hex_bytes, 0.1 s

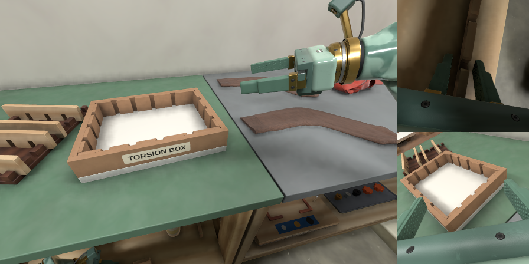R 108 120 332, -89 29 36, 38 2 92, 110. L -310 791 175, 63 76 18, 27 0 -96, 30. Base. Head -3 38. Camera 818, 0 62 79, 100 0 0

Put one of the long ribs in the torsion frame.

8008008008008008000007FE7FF806800800800B9E800800800800800
